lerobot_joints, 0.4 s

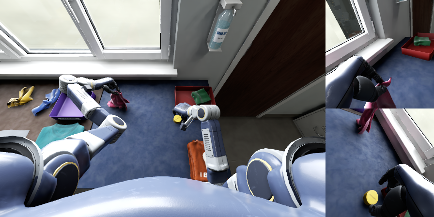R joints 12 -5 -19 113 19 -77 -33, 388 -93 163, 0 0 -100, 76 65 0, 34, tips 15 13 125, 15 80 125, 6 43 75, -10 40 66, -21 39 60. L joints 5 40 46 67 27 -104 -62, 536 272 211, -5 -45 -89, -83 51 -21, 0, tips 14 -38 124, 17 -51 126, 7 -45 63, -10 -43 56, -22 -42 51. Torso joints 693. Base. Head 0 60. Camera 99 1 777, 50 0 -87, 0 -100 0
{"right_j1.pos": 11.8, "right_j2.pos": -5.3, "right_j3.pos": -18.5, "right_j4.pos": 113.4, "right_j5.pos": 18.5, "right_j6.pos": -77.4, "right_j7.pos": -33.1, "right_grip.pos": 35, "right_thumb_x.pos": 14.7, "right_thumb_y.pos": 12.9, "right_thumb_z.pos": 124.6, "right_index_x.pos": 15.3, "right_index_y.pos": 80.0, "right_index_z.pos": 125.1, "right_middle_x.pos": 5.7, "right_middle_y.pos": 43.3, "right_middle_z.pos": 74.5, "right_ring_x.pos": -9.9, "right_ring_y.pos": 40.5, "right_ring_z.pos": 65.6, "right_little_x.pos": -21.4, "right_little_y.pos": 39.4, "right_little_z.pos": 59.8, "left_j1.pos": 4.8, "left_j2.pos": 40.1, "left_j3.pos": 46.2, "left_j4.pos": 67.2, "left_j5.pos": 26.7, "left_j6.pos": -103.8, "left_j7.pos": -62.4, "left_grip.pos": 0, "left_thumb_x.pos": 14.4, "left_thumb_y.pos": -37.9, "left_thumb_z.pos": 124.3, "left_index_x.pos": 16.7, "left_index_y.pos": -51.2, "left_index_z.pos": 125.5, "left_middle_x.pos": 6.5, "left_middle_y.pos": -45.0, "left_middle_z.pos": 62.6, "left_ring_x.pos": -9.8, "left_ring_y.pos": -43.3, "left_ring_z.pos": 55.6, "left_little_x.pos": -22.0, "left_little_y.pos": -42.0, "left_little_z.pos": 50.8, "t1.pos": 693.4, "forward.pos": 0.0, "left.pos": 0.0, "turn_left.pos": 0.0, "pan.pos": 0.1, "tilt.pos": 60.2}

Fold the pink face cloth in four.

{"right_j1.pos": 11.8, "right_j2.pos": -5.3, "right_j3.pos": -18.6, "right_j4.pos": 113.5, "right_j5.pos": 18.5, "right_j6.pos": -77.5, "right_j7.pos": -33.0, "right_grip.pos": 35, "right_thumb_x.pos": 14.9, "right_thumb_y.pos": 13.3, "right_thumb_z.pos": 124.2, "right_index_x.pos": 15.3, "right_index_y.pos": 80.1, "right_index_z.pos": 125.2, "right_middle_x.pos": 5.7, "right_middle_y.pos": 43.3, "right_middle_z.pos": 74.6, "right_ring_x.pos": -9.9, "right_ring_y.pos": 40.5, "right_ring_z.pos": 65.8, "right_little_x.pos": -21.2, "right_little_y.pos": 39.3, "right_little_z.pos": 59.5, "left_j1.pos": 8.0, "left_j2.pos": 42.2, "left_j3.pos": 38.8, "left_j4.pos": 70.1, "left_j5.pos": 38.5, "left_j6.pos": -115.4, "left_j7.pos": -52.3, "left_grip.pos": 0, "left_thumb_x.pos": 21.9, "left_thumb_y.pos": -79.9, "left_thumb_z.pos": 98.3, "left_index_x.pos": 26.6, "left_index_y.pos": -9.0, "left_index_z.pos": 95.8, "left_middle_x.pos": 6.6, "left_middle_y.pos": -44.3, "left_middle_z.pos": 63.2, "left_ring_x.pos": -9.9, "left_ring_y.pos": -42.9, "left_ring_z.pos": 55.7, "left_little_x.pos": -21.4, "left_little_y.pos": -41.2, "left_little_z.pos": 51.5, "t1.pos": 692.9, "forward.pos": -0.1, "left.pos": 0.1, "turn_left.pos": 0.0, "pan.pos": 0.1, "tilt.pos": 60.2}
